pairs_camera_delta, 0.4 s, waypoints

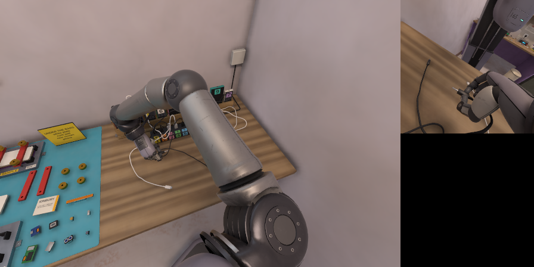R -153 80 631, 33 40 85, 36 79 -51, 0, tips 15 30 90, 15 46 92, 5 38 53, -8 36 47. Base. Head -45 51. Camera 1488, 0 -63 -78

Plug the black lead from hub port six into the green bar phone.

position x=-31 y=-94 z=+29 rotation rx=+16.7 ry=-11.5 rz=+35.5 thumb thumb_x=+1 thumb_y=+12 thumb_z=-6 index index_x=+3 index_y=-12 index_z=-8 middle middle_x=+0 middle_y=+0 middle_z=+0 ring ring_x=+0 ring_y=+0 ring_z=+0 | base forward=+0 left=+0 turn_left=+0.0 | head pan=+0.2 tilt=+0.0
